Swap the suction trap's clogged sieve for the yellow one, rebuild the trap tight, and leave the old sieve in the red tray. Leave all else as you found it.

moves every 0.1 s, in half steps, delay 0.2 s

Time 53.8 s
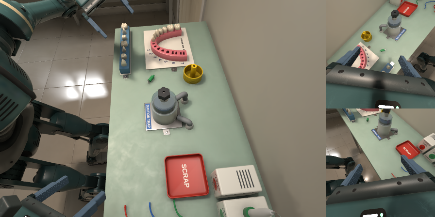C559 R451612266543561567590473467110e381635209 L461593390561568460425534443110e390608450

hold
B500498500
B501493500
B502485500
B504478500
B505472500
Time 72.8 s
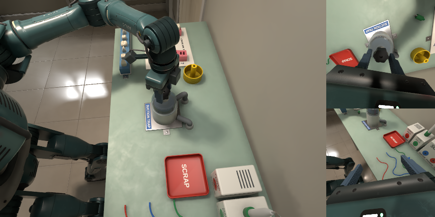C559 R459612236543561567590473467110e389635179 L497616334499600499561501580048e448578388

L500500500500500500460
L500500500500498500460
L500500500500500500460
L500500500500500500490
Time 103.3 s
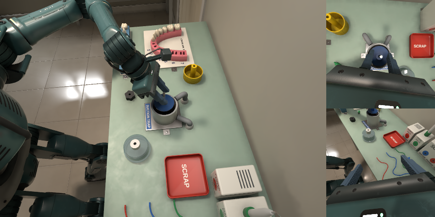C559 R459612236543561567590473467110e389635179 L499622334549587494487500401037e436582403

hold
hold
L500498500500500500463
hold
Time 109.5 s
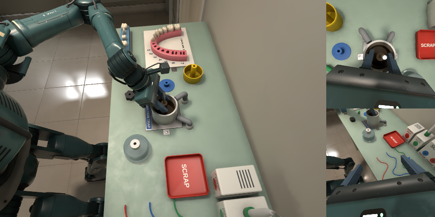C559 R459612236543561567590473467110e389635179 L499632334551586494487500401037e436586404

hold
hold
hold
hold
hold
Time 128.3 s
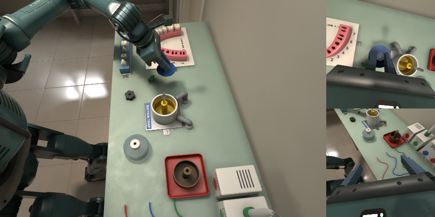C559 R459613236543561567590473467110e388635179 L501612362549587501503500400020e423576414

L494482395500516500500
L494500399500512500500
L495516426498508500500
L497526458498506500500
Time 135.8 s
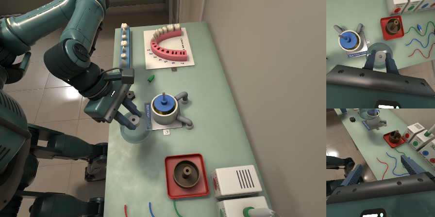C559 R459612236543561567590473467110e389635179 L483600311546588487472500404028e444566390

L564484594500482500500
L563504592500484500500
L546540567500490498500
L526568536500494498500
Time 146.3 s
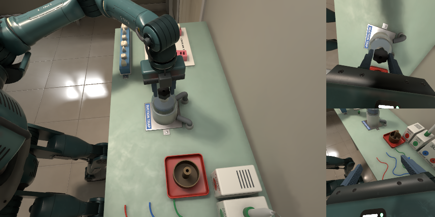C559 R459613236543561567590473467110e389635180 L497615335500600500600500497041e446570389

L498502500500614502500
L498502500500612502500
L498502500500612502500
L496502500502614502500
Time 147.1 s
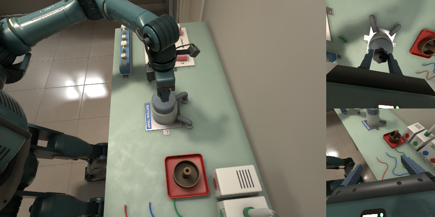C559 R459613236543561567590473467110e389635180 L498615334501600499493499400041e447573389

L496502504504614502500
L496502504504614502500
L496502504504614502500
L498502506504612502500
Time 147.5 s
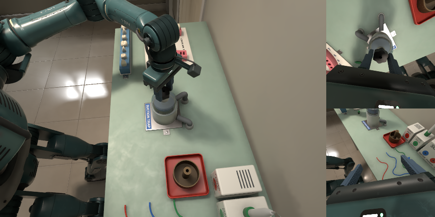C559 R459613236543561567590473467110e389635180 L498615334500600498423499436041e447574389

L498502506504612500500
L498502506504612500500
L498502506502614500500
L500502506502614500500
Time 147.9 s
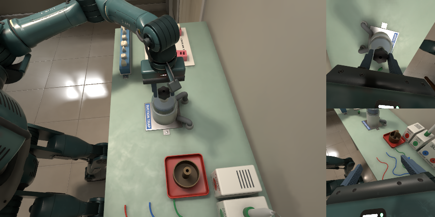C559 R459613236543561567590473467110e389635180 L497615334500600499401500511041e447574388

L500502506502612500500
L500502506502612500500
L500502506502612500500
L502504504502612500500
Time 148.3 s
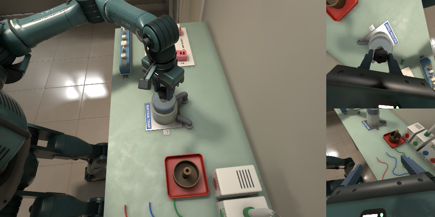C559 R459613236543561567590473467110e389635180 L497615334500600499439501579041e447575389

L502504504502614500500
L502504504502614500500
L502504504502612500500
L502504502502604500510
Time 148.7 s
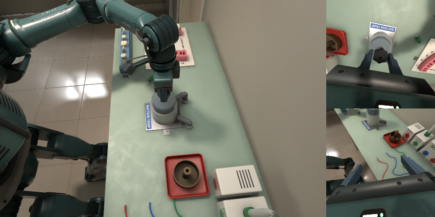C559 R459612236543561567590473467110e389635180 L497615334500600499516501599041e447576389

L502504502502568500507
L502502502502528500500
L500498500
hold
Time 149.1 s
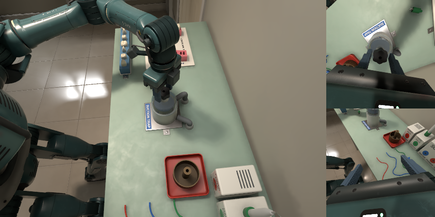C559 R459613236543561567590473467110e389635180 L497616335500600500561501579048e447576388

hold
hold
L500500500500454498500e500494500
L500500500500408498500
L500500500500384500500
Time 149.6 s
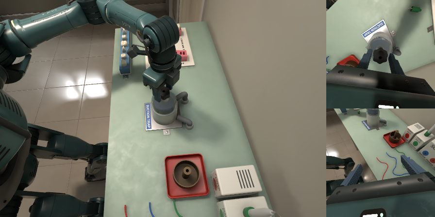C559 R459612236543561567590473467110e389635180 L497616335500600500559500580048e447576388

L500500500500384500500
L500500500500384500500
L500500500500384498500
L500500500500382498500e498492502
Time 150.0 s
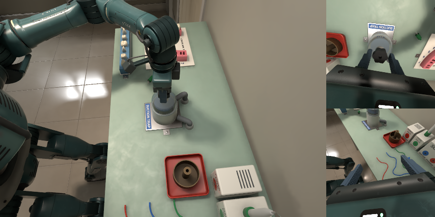C559 R459612236543561567590473467110e389635179 L497616335500600500483500599048e447575388

L500500500500382498500
L500500500500384498500
L500500500498384498500
L500500500498384498500
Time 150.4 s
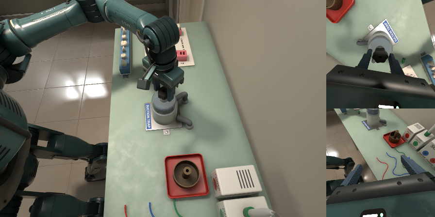C559 R459612236543561567590473467110e389635179 L497616335500600500415499553048e447574388

L500498500500382500500
L500500500500384500500
L500500498500384498500
L500500500500384498500e498492502
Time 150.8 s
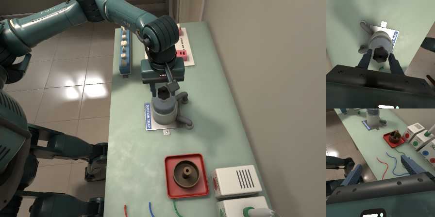C559 R459612236543561567590473467110e389635179 L497615335499600500404499473048e447574388

L500500500500382498500
L500500500500382498500
L500500500500384500500
L500498500498384500500
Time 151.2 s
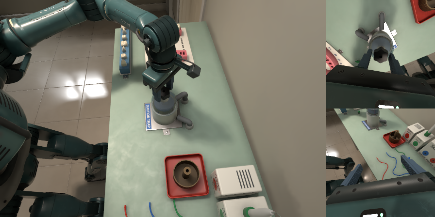C559 R459612236543561567590473467110e389635179 L497616334500600500455500411048e447573389

L500500500500384498500
L500500500500384498500e498492502
L500500498500384498500
L500498500500382498500
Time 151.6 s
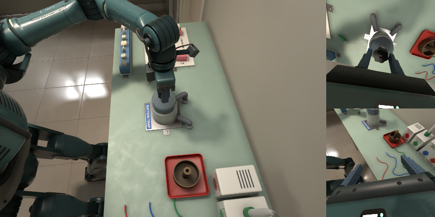C559 R459612236543561567590473467110e389635179 L497616335500600500536500407048e447572389

L500500500500382500500
L500500500500384500500
L500500500500384500500
L500500500500384498500e498488500
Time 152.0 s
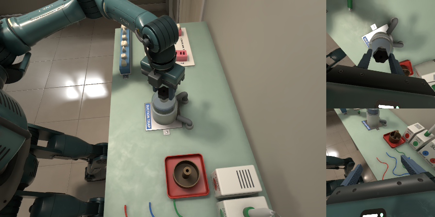C559 R459613236543561567590473467110e389635180 L497615334500600500593500464048e447571389

L500500500500390498500
L500500500500430498500
L500500500498472500500
hold
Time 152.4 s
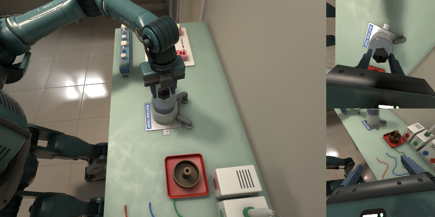C559 R459613236543561567590473467110e389635180 L497615334500600500590500543048e446569388

L500500500500500500460
L500500498500500500460
L500500498500500500460
L500500500500500500490
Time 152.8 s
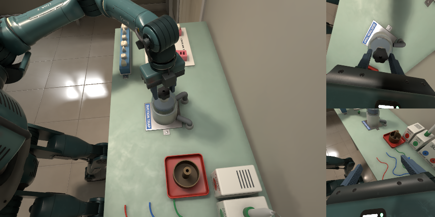C559 R459612236543561567590473467110e389635180 L497615334500600500589500545041e446569389

L500500500500508500490
L500500500500548500490
L500500498500590502500
L500500498500612502500
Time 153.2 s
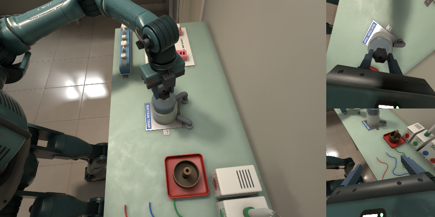C559 R459612236543561567590473467110e389635180 L497615334500600500591500541041e446569389

L500500498500616502500
L498500498500616502500
L498500498502618502500
L498500500502618502500
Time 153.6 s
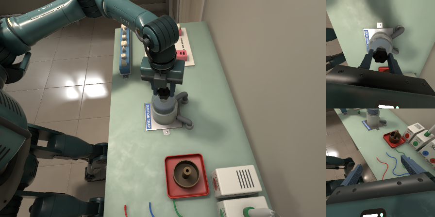C559 R459612236543561567590473467110e389635180 L497615334501600499589499455041e446571389

L498500500502618502500
L498500500502616502500
L498500500502616502500
L498500500504618502500
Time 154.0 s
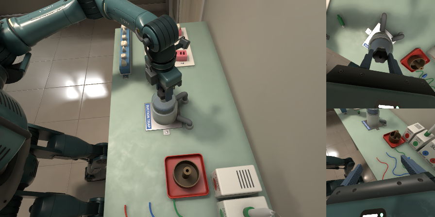C559 R459613236543561567590473467110e389635179 L497615334501600499526498403041e446572389

L498500500504618502500
L498500500504618502500
L498500500504616502500
L498500502504616500500
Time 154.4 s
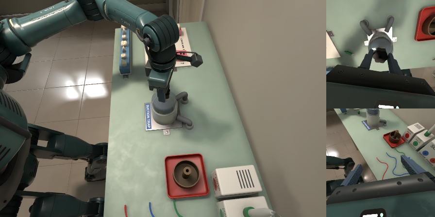C559 R459613236543561567590473467110e389635180 L497615334500600498455499411041e447574389

L498500502502618500500
L498500502502618500500
L498500502502618500500
L498500502502616500500
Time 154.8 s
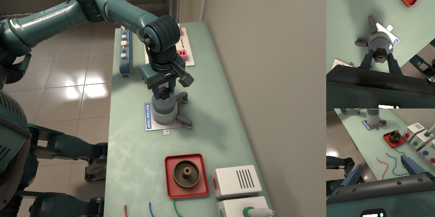C559 R459613236543561567590473467110e389635179 L497616334500600499401500484041e447574388

L500500502502616500500
L500500502502618500500
L500500502502618500500
L500500502502616500500
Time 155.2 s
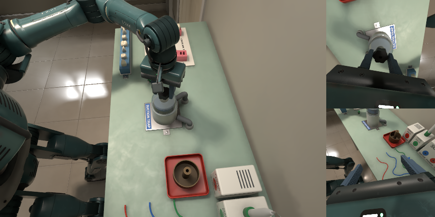C559 R459612236543561567590473467110e389635180 L497616334500600499422500563041e447575388

L500500502502616502500
L500500500502616502500
L500500500502618500500
L500500500502618500500
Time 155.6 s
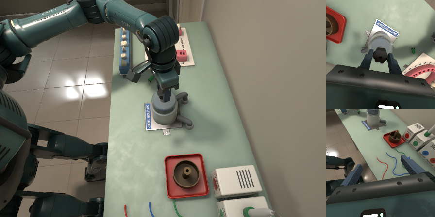C559 R459612236543561567590473467110e389635180 L497616334500600499483501599041e447576388

L500500500502610500510
L500500500502570500507
L500500500502528500500
hold
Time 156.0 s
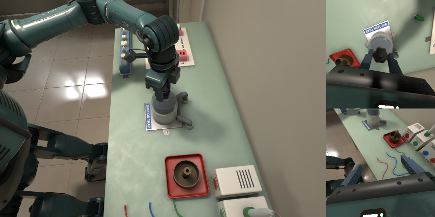C559 R459612236543561567590473467110e389635180 L497616334500600499558500581050e447576388

hold
hold
L500500500500454500500
L500500500500408500500e498492502
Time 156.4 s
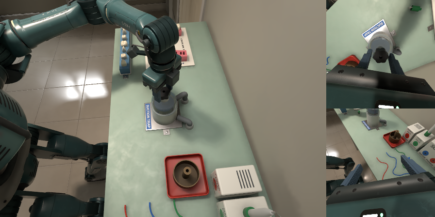C559 R459612236543561567590473467110e389635180 L497616334500600500560500580048e447576388

L500500500500384500500
L500500500500382498500
L500502500500384498500
L500500500500384498500
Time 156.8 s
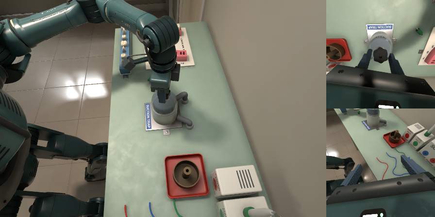C559 R459613236543561567590473467110e388635180 L497616334500600500484500599048e447575388

L500500500498382500500
L500500500498382500500
L500500500500384500500
L500500500500384498500e498492502
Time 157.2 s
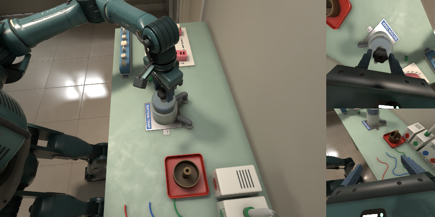C559 R459613236543561567590473467110e388635180 L497616334500600500422500563048e447575388

L500500500500384498500
L500500500500382498500
L500500500500382498500
L500500500500384498500
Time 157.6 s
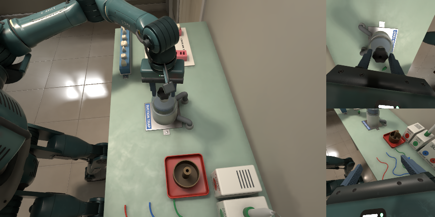C559 R459612236543561567590473467110e389635180 L497616334500600500401500484048e447574388

L500500500498384498500
L500500500498382500500
L500500500500382500500e500490498
L500500500500384500500
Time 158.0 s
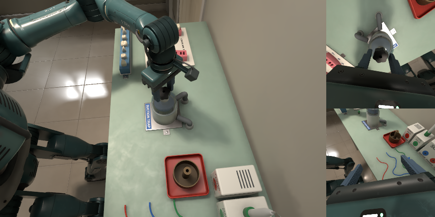C559 R459612236543561567590473467110e389635180 L497616334500600499455499411048e447574389

L500500500500384498500
L500500500500384498500
L500498500500382498500
L500498500500382498500
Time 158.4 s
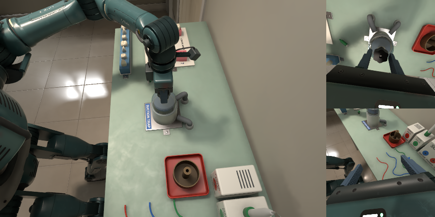C559 R459612236543561567590473467110e389635179 L497616334500600500525500403048e447572389

L500500500500384500500
L500502500500384500500
L500502500500384498500e498488500
L500500500500382498500
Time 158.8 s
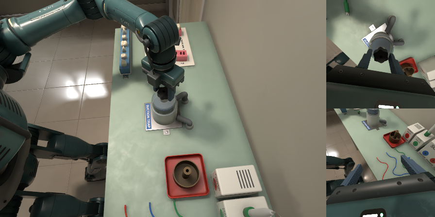C559 R459612236543561567590473467110e389635179 L497616334500600500589500454048e447572389

L500498500498382498500
L500500500498390500500
L500500500500430500500
L500500500500472500500
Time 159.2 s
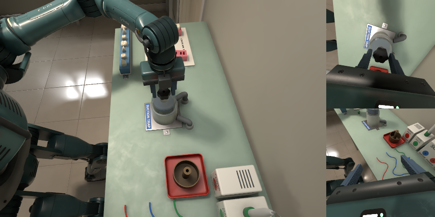C559 R459612236543561567590473467110e389635179 L497616334500600500591500540048e446570389

hold
L500500500500500500460
L500500500500502500460
L500500500500502500460
